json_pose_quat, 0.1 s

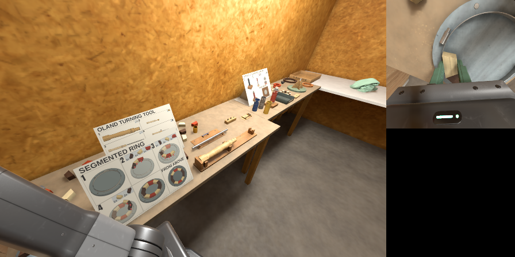R 427 285 46, 0 0 -100, -82 -58 0, 27. Base. Camera -100 -51 689, 63 -49 -60, -61 -79 0
{"arm": {"position": [0.427, 0.285, 0.046], "rotation": [0.001, 0.888, -0.460, 0.001], "gripper": 0.027}, "base": [0.000, 0.000, 0.000]}

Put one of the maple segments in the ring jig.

{"arm": {"position": [0.427, 0.287, 0.044], "rotation": [-0.002, 0.891, -0.455, 0.002], "gripper": 0.000}}
